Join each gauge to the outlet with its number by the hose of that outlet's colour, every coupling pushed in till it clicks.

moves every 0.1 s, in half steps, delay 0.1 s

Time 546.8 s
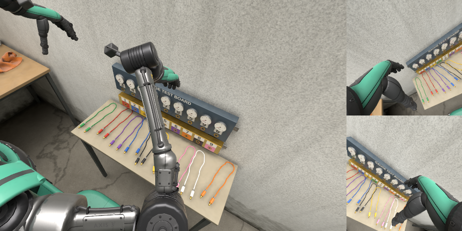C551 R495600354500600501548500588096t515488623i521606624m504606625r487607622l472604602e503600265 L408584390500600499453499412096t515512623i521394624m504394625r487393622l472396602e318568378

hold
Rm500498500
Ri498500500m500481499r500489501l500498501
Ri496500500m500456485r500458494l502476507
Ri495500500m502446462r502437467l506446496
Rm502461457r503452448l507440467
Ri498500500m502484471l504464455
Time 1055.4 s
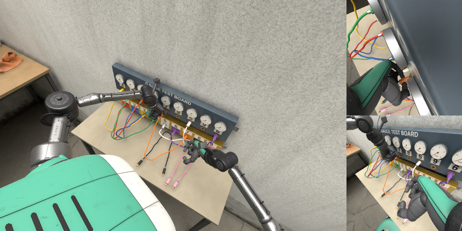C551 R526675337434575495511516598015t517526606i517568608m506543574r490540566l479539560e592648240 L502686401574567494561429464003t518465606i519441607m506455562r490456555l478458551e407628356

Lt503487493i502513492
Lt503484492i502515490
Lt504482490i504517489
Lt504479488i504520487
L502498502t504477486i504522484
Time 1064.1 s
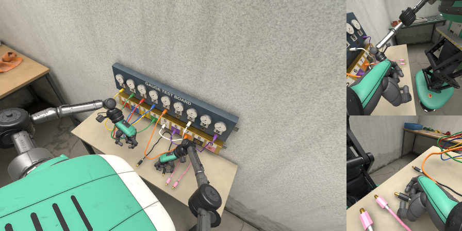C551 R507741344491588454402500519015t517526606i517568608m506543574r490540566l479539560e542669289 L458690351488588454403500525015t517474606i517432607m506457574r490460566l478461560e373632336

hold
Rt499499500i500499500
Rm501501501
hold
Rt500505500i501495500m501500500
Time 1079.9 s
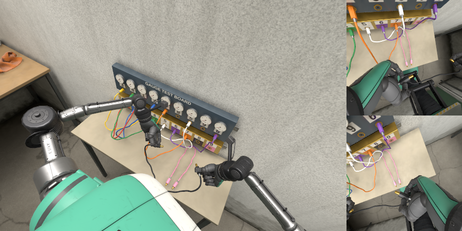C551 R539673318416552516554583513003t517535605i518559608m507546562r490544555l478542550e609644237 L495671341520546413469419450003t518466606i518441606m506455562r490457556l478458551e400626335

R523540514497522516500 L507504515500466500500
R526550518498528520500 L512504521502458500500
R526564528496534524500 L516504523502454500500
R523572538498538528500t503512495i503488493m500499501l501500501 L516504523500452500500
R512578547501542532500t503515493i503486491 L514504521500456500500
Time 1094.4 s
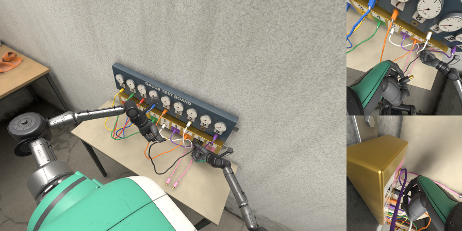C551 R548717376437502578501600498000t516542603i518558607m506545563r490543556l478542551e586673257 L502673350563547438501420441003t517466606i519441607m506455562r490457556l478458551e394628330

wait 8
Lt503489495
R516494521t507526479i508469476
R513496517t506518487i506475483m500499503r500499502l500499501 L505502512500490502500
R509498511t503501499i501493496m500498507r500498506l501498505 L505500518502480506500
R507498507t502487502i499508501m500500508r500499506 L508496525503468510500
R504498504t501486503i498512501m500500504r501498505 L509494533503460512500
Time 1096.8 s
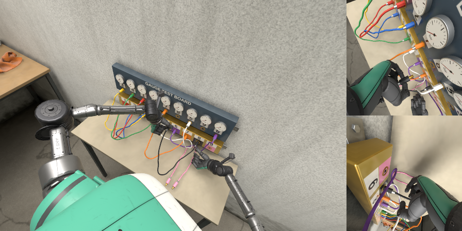C551 R547715361433505574508600500015t517526606i517569608m506543574r490540566l478540559e596671242 L510684376575566498561429465003t518465606i518441606m506455562r490457556l478458551e411623341

R498452406505458467500 L505518510500498500500
R497446418509454463500e539448461 Lt502487494i502512493m500500499l500500499
R496442432515450459500e534448473 L500500500t502490496i502510495
R493442444519448458500
R490442455523448460500 Lm500500501
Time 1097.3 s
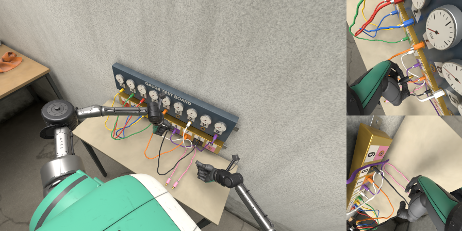C551 R546703338415526546536592516015t517526606i517569608m506543574r490541566l479539560e605659232 L511687377575566498561429465003t518466606i518441607m506455562r490457555l478458550e412624342

R487440467529448461500
R484442475533448463500
R477444484537448467500
R469446494542450474500
R464448503547450480500
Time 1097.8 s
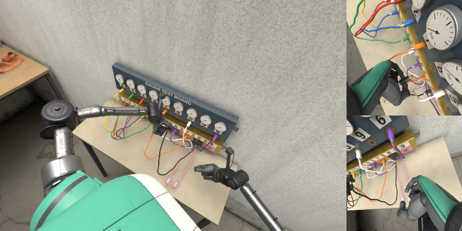C551 R541689330413547517547567558015t517526606i517569608m506543574r490541566l479539560e608653231 L511687377575566498561429465003t518466606i518441607m506455563r490457555l478458550e412624342

R459452511549454486500
R455456518547456490500
R454462522544462496500e492508523
R456468526540466503500e490510527
R460474525533472505500e488516525
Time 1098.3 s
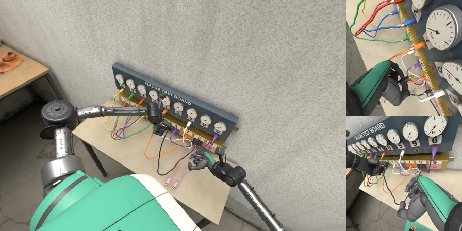C551 R529678335414551503520528594015t517526606i517569608m506543574r490541566l479539560e606654236 L511687377575566498561429465003t518466606i518441607m506455563r490457555l478458550e412624342

R466480523527478508500
R471482518521484506500
R479488514515488507500
R489494509
hold
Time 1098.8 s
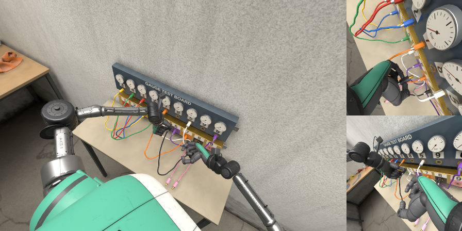C551 R522674339412547498506513599015t517526606i517569608m506543574r490541566l479539560e603659241 L511687377575566498561429465003t518466606i518441607m506455563r490457555l478458550e412624342

hold
hold
L507498515500504500500
L515498533498506502500
L519498541498508502500
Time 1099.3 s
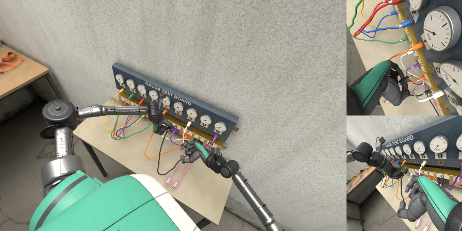C551 R522674339412547499506513599015t517526606i517569608m506543574r490541566l479539560e603659241 L512687380575566496561429464003t518466606i518441607m506455563r490457555l478458550e414624343

R500500500 L521496538498508502500e533494513
L519496533498508500500e531494511
L514496529498506500500
L510498523
L510498519
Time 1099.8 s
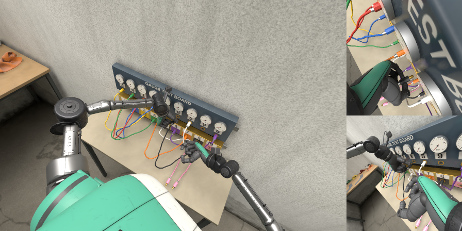C551 R522674339412547499506513599015t517526606i517569608m506543574r490541566l479539560e603659241 L517686388574566491559429462003t518466606i518441607m506455563r490457555l478458550e421624345

L507498513
L505500510
L502500506
L502500506
L502498506
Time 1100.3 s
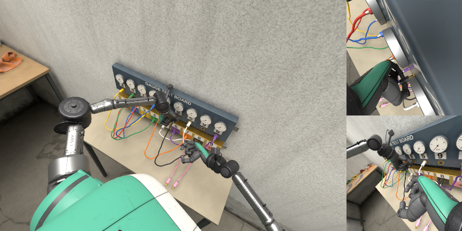C551 R522674339412547499506513599015t517526606i517569608m506543574r490541566l479539560e603659241 L518686391574566491559429462003t518466606i518441607m506455563r490457555l478458550e424624346

L502500504
L502500502
hold
Lt502486493i502512493l501500501
Lt502489494i502510494
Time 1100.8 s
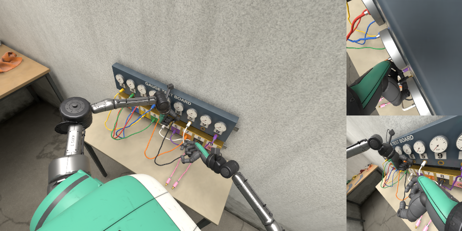C551 R522674339412547499506513599015t517526606i517569608m506543574r490541566l479539560e603659241 L519686392574566491559429462003t517466606i518441607m506455563r490457555l478458550e424624346

Lt502488494i502511494
Lt502489495i502510494
L500498502
L502498504
L502500504
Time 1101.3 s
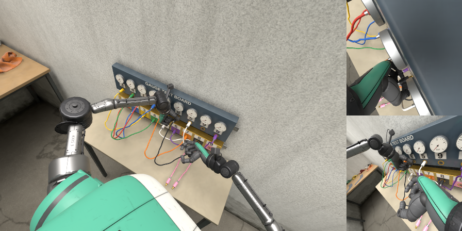C551 R522674339412547499506513599015t517526606i517569608m506543574r490541566l479539560e603659241 L519686392574567491559429462003t517466606i518441607m506455563r490457556l478458551e424624346

L502500504t503488494i502511494
Lt503485492i503513492
Lt503483491i503515491
Lt504481489i504517489
Lt504479487i504519487
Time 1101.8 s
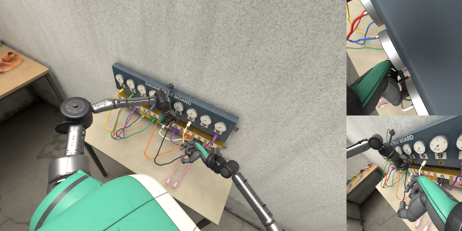C551 R522674339412547499506513599015t517526606i517569608m506543574r490541566l479539560e603659241 L519686392574567491559429462002t517465606i519441607m506455563r490457556l478458551e425624346

Lt505477486i505521485
Li505521485
L502498504t506474483i506524482
L504498506t506471479i507527478
L507498509t506470478i507527477
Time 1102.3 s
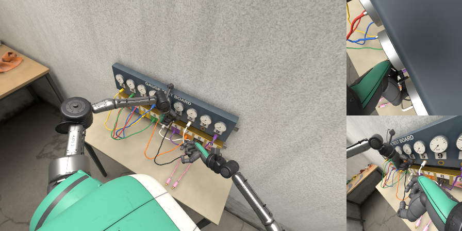C551 R522674339412547499506513599015t517526606i517569608m506543574r490541566l479539560e603659241 L519686392574567491559429462001t517464605i518440607m506455563r490457556l478458551e425624347

L509496513i507528476
L509494515
L511494515
L511494517
L514494521
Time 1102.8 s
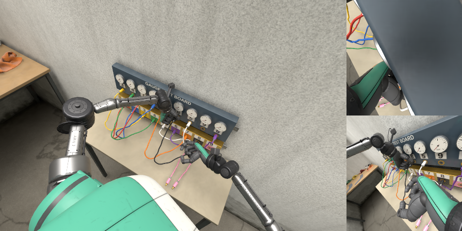C551 R522674338412547499506513599015t517526606i517569608m506543574r490541566l479539560e603659241 L520686393574567491560429463000t515461604i518438606m506455563r490457556l478458551e427624347

R502502504500500500500 L516492523502502500500t507473478i507530478
R504502506 L516492527
L518492527
L516492525
hold
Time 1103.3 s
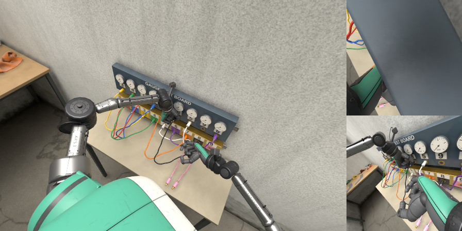C551 R522673338412547499506513599015t517526606i517569608m506543574r490541566l479539560e603659241 L521686394573567491560429463000t511460603i518437606m506455563r490457556l478458551e429624347

hold
L509494515
L505498508
L502500502
L500502498
L498504496
